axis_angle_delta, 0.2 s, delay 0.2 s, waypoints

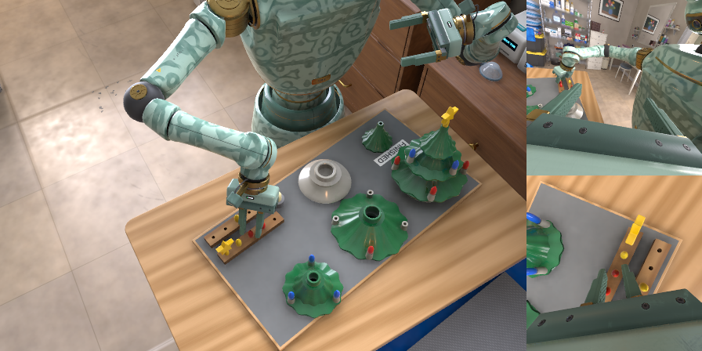R 566 -370 50, 35 -25 -90, -58 -81 0, 27. L 383 82 308, -29 -94 -16, -96 29 3, 110. Base. Camera 1138 -502 1115, -54 17 -82, 36 93 -5

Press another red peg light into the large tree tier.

right position: 0.0 0.0 -1.0; rotation: -0.60 0.19 0.78 0.5
left position: 0.0 0.0 0.0
base: 0.0 0.0 0.0
